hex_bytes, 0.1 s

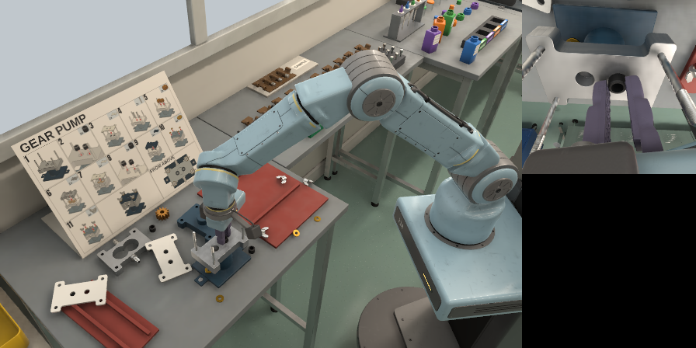R -85 796 649, -1 100 -2, 43 2 90, 14. Base. Camera 884, 0 68 73, 100 0 0

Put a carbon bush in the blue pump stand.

80A7FC813800800800FFD800800800
